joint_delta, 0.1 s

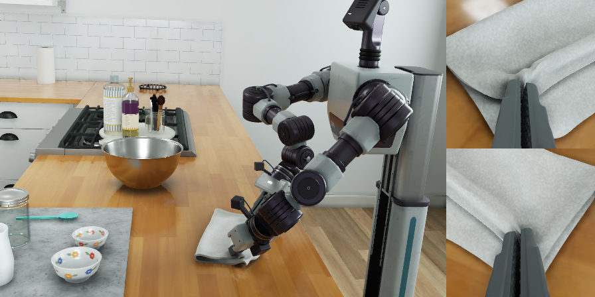R joints 82 -23 -101 93 -79 -52 -5, 435 250 922, 61 34 -72, 49 -87 0, 4. L joints -60 114 10 79 5 47 -112, 509 450 922, 33 -62 -72, -88 -47 0, 4. Torso joints 742. Camera 681 1613 1510, -11 -96 -27, -99 10 5

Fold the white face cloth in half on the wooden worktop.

R490500503497497493495502 L494499501497503500498496 T499
